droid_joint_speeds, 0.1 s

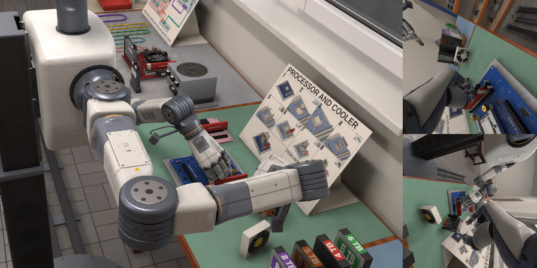R joints 87 97 -89 101 -38 77 43, 416 -415 240, 56 32 -77, -50 87 0, 16, tips 15 25 124, 15 69 125, 7 43 74, -10 41 66, -21 39 59. L joints 25 4 -61 114 16 -75 -30, 402 -142 76, 51 -1 -86, 1 100 -1, 0, tips 14 -42 124, 21 -50 125, 4 -51 125, -13 -51 122, -28 -53 110. Torso joints 667. Camera -166 -1168 1008, 37 74 -56, 92 -39 8

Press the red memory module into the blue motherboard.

[0.00, 0.01, 0.00, 0.01, 0.00, 0.00, 0.01, 0.83, 0.000, 0.000, 0.000, 0.000, 0.000, 0.000, 0.000, 0.000, 0.000, 0.000, 0.000, 0.000, 0.000, 0.000, 0.000, -0.01, 0.01, 0.00, 0.05, -0.01, -0.03, 0.01, 1.00, 0.000, 0.000, 0.000, 0.000, 0.000, 0.000, 0.000, 0.000, 0.000, 0.000, 0.000, 0.000, 0.000, 0.000, 0.000, -0.002]
